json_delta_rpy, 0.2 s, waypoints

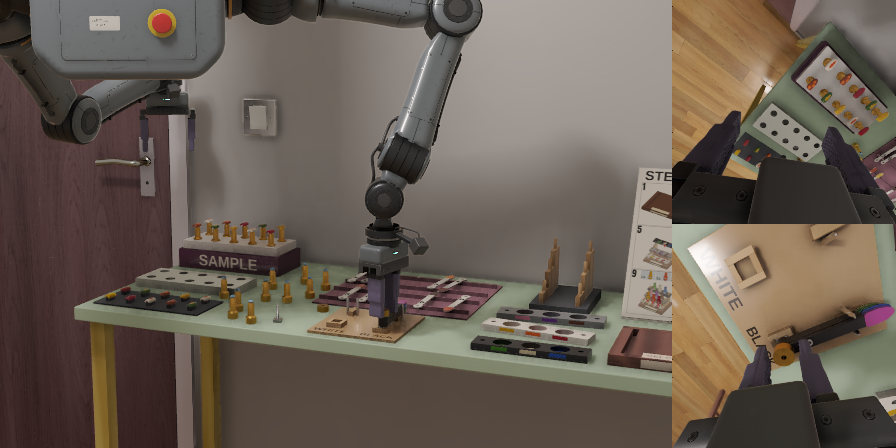R -60 -445 47, 0 0 -100, 73 -69 0, 34. L 533 -44 283, 0 0 -100, 0 -100 0, 94. Base. Camera -1977 -113 582, 97 -12 -19, -13 -99 0

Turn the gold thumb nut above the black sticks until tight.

{"right": {"position": {"x": -0.4, "y": -0.1, "z": -0.2}, "rotation": {"roll": 0.0, "pitch": 0.0, "yaw": -0.1}, "grip": 0.00}, "base": {"forward": -0.4, "left": 0.0, "turn_left": -0.1}}
